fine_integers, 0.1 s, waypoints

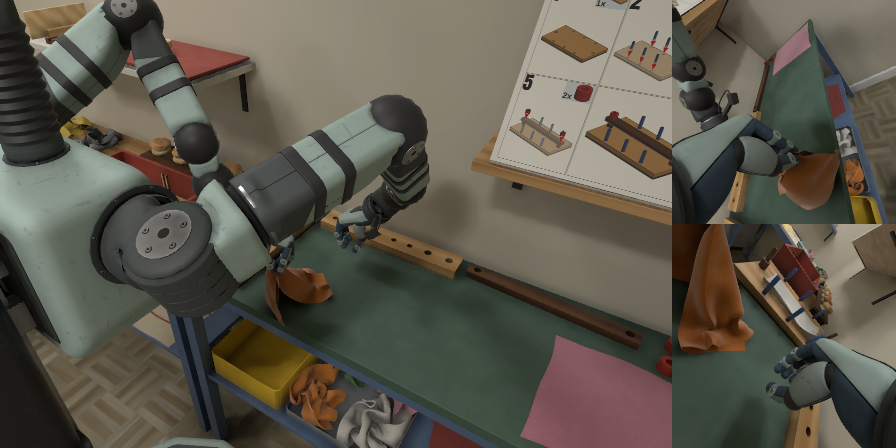R 530 -151 67, 1 1 -100, 7 100 1, 16, tips 13 27 103, 17 54 104, 3 57 105, -11 59 103. L 324 -117 132, -1 0 -100, -59 81 0, 0, tips 13 -33 105, 19 -41 105, 4 -40 106, -11 -39 102. Base. Camera -155 -554 694, 68 44 -58, 55 -83 2
53006,-15052,6695,1125,31307,138,1592,1344,2728,10289,1739,5424,10434,325,5736,10464,-1081,5866,10254,32433,-11727,13233,9722,-29820,-36,0,1311,-3326,10480,1862,-4131,10524,405,-3994,10637,-1074,-3857,10229,0,0,0

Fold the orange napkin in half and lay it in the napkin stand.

49688,-15328,6802,1390,31323,10,2345,1244,2128,10489,1741,5733,10530,325,5849,10511,-1084,5858,10257,31408,-10949,12857,8736,-30109,-51,0,1559,-6037,9123,1574,-2742,9868,407,-3080,10108,-1070,-3974,10221,2,-16,-9
